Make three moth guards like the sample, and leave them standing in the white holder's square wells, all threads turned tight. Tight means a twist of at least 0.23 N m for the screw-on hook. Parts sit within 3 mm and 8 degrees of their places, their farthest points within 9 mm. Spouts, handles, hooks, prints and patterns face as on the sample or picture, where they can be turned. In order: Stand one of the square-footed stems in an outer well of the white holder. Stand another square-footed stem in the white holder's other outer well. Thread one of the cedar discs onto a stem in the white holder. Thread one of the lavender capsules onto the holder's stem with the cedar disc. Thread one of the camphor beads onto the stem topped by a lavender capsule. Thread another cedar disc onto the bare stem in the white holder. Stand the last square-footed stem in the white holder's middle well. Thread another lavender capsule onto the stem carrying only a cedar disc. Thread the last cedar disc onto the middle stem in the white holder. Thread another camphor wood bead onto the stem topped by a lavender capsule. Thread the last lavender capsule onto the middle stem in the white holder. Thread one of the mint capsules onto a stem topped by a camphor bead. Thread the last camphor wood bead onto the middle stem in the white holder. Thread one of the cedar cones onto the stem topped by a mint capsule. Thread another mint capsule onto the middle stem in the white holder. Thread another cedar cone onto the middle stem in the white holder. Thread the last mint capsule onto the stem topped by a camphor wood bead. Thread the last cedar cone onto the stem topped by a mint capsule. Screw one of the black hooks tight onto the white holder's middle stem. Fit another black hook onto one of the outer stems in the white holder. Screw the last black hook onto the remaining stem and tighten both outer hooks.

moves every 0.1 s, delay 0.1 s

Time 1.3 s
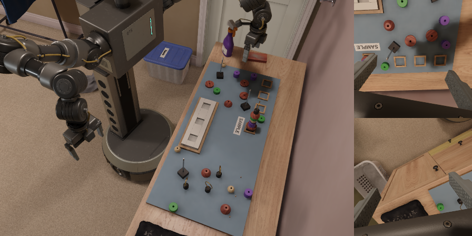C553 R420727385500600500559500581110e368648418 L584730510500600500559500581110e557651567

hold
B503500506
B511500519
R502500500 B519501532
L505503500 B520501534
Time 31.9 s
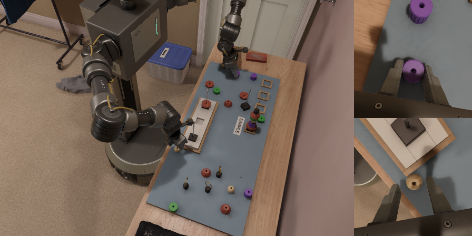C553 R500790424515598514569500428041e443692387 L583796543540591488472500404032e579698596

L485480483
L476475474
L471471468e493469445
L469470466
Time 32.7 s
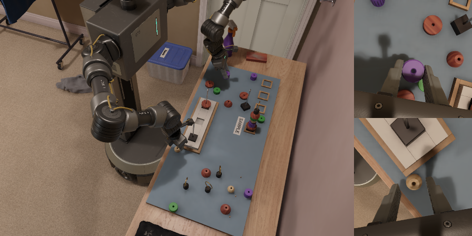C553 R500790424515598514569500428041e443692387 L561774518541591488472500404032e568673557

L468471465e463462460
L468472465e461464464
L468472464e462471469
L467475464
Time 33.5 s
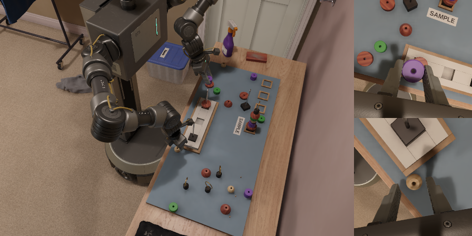C553 R500790424515598514569500428041e443692387 L536754491540591488472500404032e543654533

L488498487
L494501493
L498501497
hold
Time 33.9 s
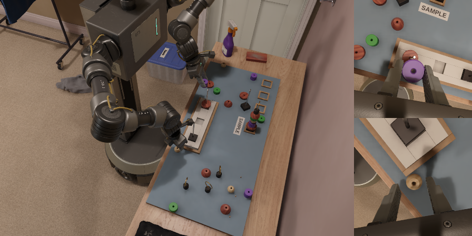C553 R500790424515598514569500428041e443692387 L531754485540591488472500404032e537654528

hold
L503500499
L507501498
L511502497
L513503497
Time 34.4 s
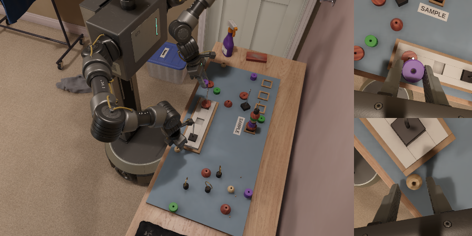C553 R500790424515598514569500428041e443692387 L533754485540591488472500404032e538655529

R500502500 L510504497
R500504500 L505505498
R500506500 L502504499
R500506500 L500504500
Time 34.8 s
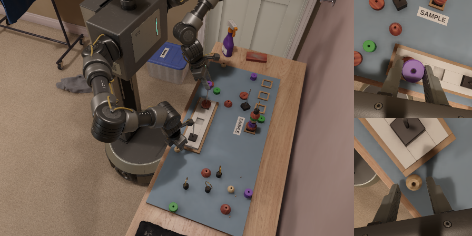C553 R500791424515598514569500428041e443693387 L537756484540591488472500404032e540657529

R500507500 L500505501
R500509500 L500507501
R499510501 L500510500e498505494
R499510501 L500516500
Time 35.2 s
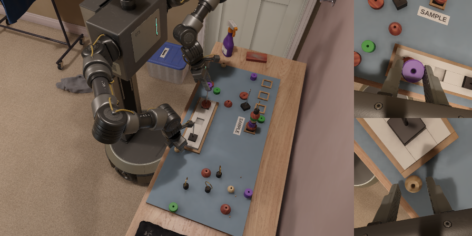C553 R500794423515598514569500428041e444695386 L537758484540591488472500404032e541658528

R500507500 L500526500
R500506500 L500535500
R501505500 L500540500
R500505500 L500540500
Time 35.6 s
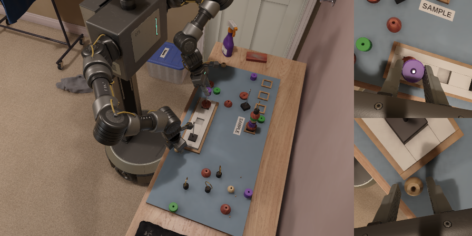C553 R500797424515598514569500428041e445698386 L537770484540591488472500404032e542669522

R500503500 L499534501
L499526501e498520490
R500500500 L500515501
R499501500501500500483 L500507500500500500514
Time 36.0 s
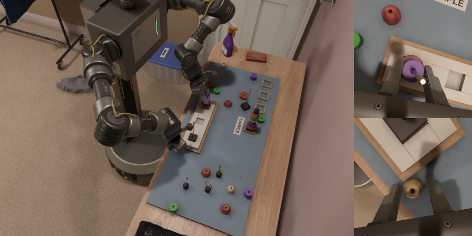C553 R500799424515598514569500428041e445698386 L537784484540591488472500404032e542678518

hold
R500501501500500500500 L500499500
hold
hold
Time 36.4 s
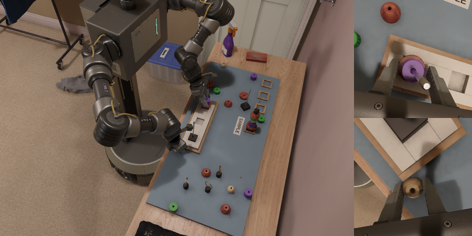C553 R500799423515598515569500428029e445699386 L537784484540591488472500404046e542678518

hold
R500501500500500500493
R500501500500500500504
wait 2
R499494501 L500496500
R498486503 L502491500
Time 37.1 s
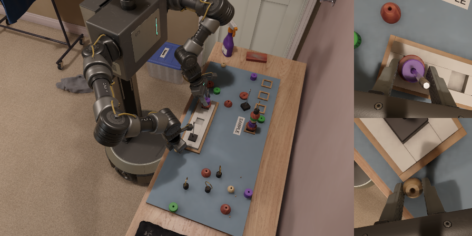C553 R500798424515598515569501428029e444698386 L537784484540591488472500404046e542677518

R497473510 L508485501
R496464519 L515481502
R500462531 L525480502
R506464539 L533481502500499501500
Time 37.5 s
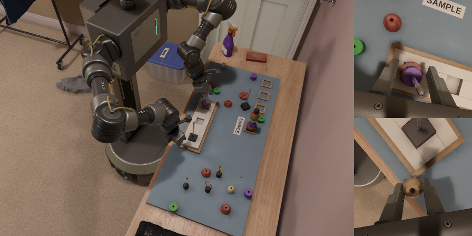C553 R498787429515598515569500428029e443693387 L541777484540591488472500404046e544673521

R512467543 L538483503501496503500
R516470544 L539484503501493505494
R519473545e538474525 L538486503501491507500
R521475544e539475529 L537487503502490508500
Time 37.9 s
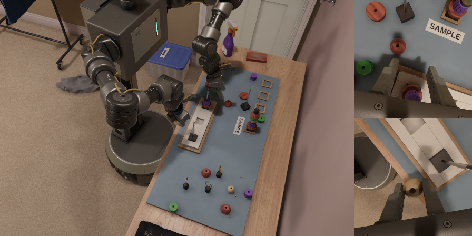C553 R505772449515598514569500428029e459680396 L559770485535593493481500402040e554669535

R524476543e537477531 L538488503501489508500
R527477542 L538488503501489508500
R530478541 L537489503501489508500
R531480540 L535490502500490507500e505501506
